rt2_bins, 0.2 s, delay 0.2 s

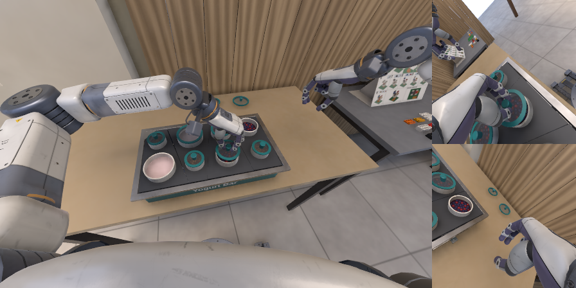R 559 -301 237, 0 1 -100, 82 58 1, 33, tips 15 23 124, 23 71 125, 6 71 125, -10 40 66, -21 39 60. L 415 -17 163, 0 0 -100, -9 100 0, 10, tips 15 -34 124, 25 -59 126, 6 -58 124, -10 -43 56, -22 -42 51. Base. Camera 126 5 534, 62 4 -78, 6 -100 0

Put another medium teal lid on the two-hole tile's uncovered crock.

0 128 128 128 128 128 128 168 128 128 128 128 128 128 128 128 128 128 128 128 128 128 128 128 128 123 128 128 128 255 128 130 129 128 127 128 128 127 128 128 128 128 128 128 128 128 128 128
